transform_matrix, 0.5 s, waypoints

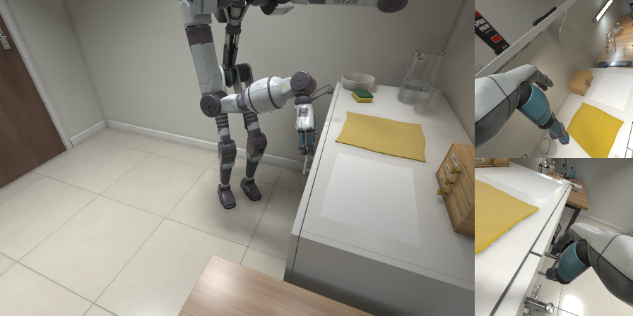R 621 63 777, 19 18 -96, 70 -72 1, 31, tips 21 33 153, 30 82 155, 6 85 154. L 668 263 1326, 17 2 -99, -98 -14 -17, 119, tips 22 14 152, 30 -130 154, 6 -130 154. Camera 1300 -513 1333, -76 30 -58, 38 93 -2
right matrix: 0.690 0.698 0.191 0.621 0.675 -0.716 0.179 0.063 0.262 0.006 -0.965 0.777; gripper: 0.031; thumb: 0.021 0.033 0.153; index: 0.030 0.082 0.155; middle: 0.006 0.085 0.154
left matrix: 0.140 -0.975 0.170 0.668 -0.990 -0.138 0.023 0.263 0.001 -0.172 -0.985 1.326; gripper: 0.119; thumb: 0.022 0.014 0.152; index: 0.030 -0.130 0.154; middle: 0.006 -0.130 0.154

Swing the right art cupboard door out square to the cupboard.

right matrix: 0.689 0.699 0.191 0.621 0.675 -0.715 0.180 0.063 0.262 0.005 -0.965 0.777; gripper: 0.015; thumb: 0.022 0.040 0.153; index: 0.030 0.071 0.155; middle: 0.006 0.077 0.154
left matrix: 0.139 -0.976 0.169 0.668 -0.990 -0.137 0.023 0.263 0.000 -0.171 -0.985 1.326
